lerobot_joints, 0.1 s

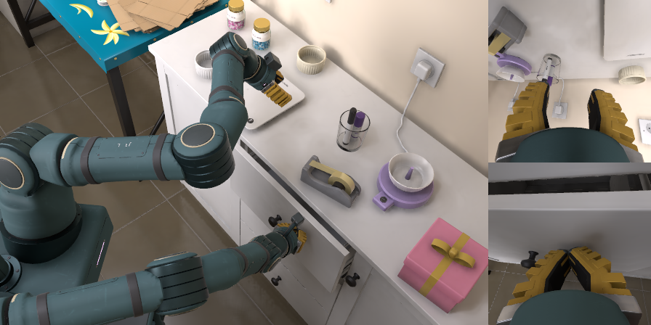R joints -20 96 9 61 143 12 -8, 616 286 131, 41 66 -62, 85 -53 0, 0. L joints -12 80 -104 106 122 75 -86, 542 541 407, 64 21 -74, -33 94 -1, 52. Torso joints 101. Camera 538 -372 1310, -6 60 -80, 99 11 1
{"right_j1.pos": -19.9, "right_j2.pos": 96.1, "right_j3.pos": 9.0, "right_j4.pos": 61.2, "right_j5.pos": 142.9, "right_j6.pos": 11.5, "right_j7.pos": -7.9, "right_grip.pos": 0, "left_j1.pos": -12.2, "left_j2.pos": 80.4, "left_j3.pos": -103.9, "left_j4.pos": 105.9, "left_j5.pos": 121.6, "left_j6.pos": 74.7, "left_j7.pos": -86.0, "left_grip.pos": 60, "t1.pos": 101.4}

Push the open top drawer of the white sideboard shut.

{"right_j1.pos": -17.0, "right_j2.pos": 101.9, "right_j3.pos": 18.9, "right_j4.pos": 49.5, "right_j5.pos": 133.8, "right_j6.pos": 3.0, "right_j7.pos": -8.4, "right_grip.pos": 2, "left_j1.pos": -12.1, "left_j2.pos": 80.4, "left_j3.pos": -103.8, "left_j4.pos": 105.7, "left_j5.pos": 121.6, "left_j6.pos": 74.6, "left_j7.pos": -85.9, "left_grip.pos": 58, "t1.pos": 101.4}
